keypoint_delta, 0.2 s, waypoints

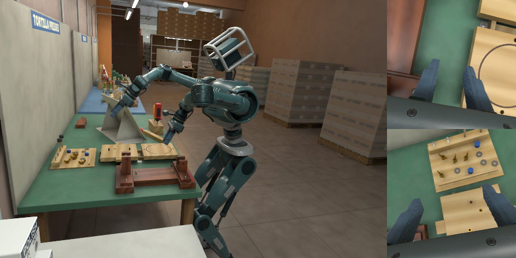R -387 321 1247, -62 76 -17, -26 0 96, 82. L -106 440 1214, -43 89 -11, -27 -1 96, 33. Base. Camera 1387, 2 29 96, 100 -8 0

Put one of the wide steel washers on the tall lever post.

R500500500 L500500500 B520465499
